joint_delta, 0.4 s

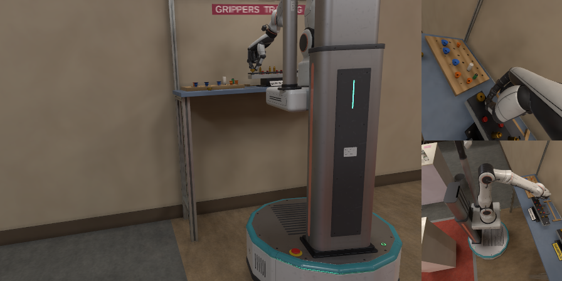R joints -4 0 123 35 35 -75, 565 136 954, 3 3 -100, 79 61 4, 0, tips 30 65 168, 27 86 177, 8 57 91, -14 53 84, -30 53 78. Torso joints 456. Base. Camera -1203 552 934, 97 -7 -21, -8 -100 -5

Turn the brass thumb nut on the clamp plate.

R486510489496488520500t497501500i500500500m500500500r499499501l501500500 B500500500
